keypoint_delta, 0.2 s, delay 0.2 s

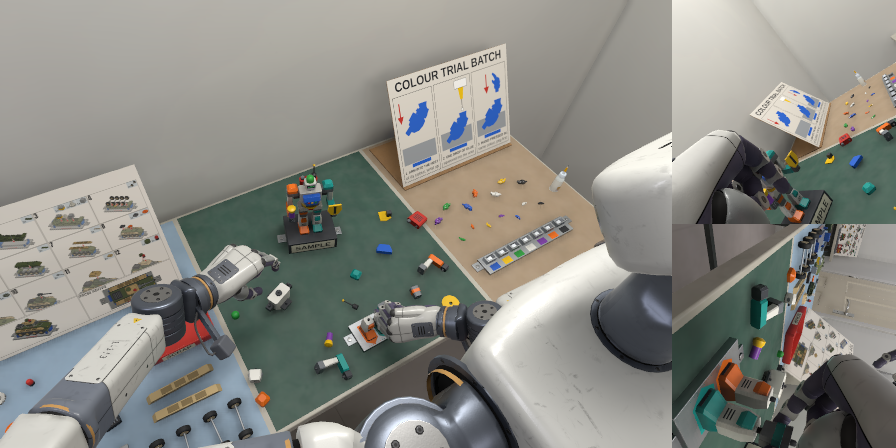R 147 879 454, -44 51 74, -86 0 -51, 7, tips 16 30 124, 16 59 126, 7 45 63, -10 43 56, -21 41 51. L -92 728 434, 32 86 38, -55 50 -67, 22, tips 15 -21 124, 15 -73 126, 6 -44 74, -10 -40 66, -21 -39 59. Base. Camera 960, 4 79 61, 100 -5 0

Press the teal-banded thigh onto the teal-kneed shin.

R500503500494500497506500503t501515495i502483494m500500500r500499500l500500500 L500500500t500500500i500500500m500500500r500500500l500500499 B500500500
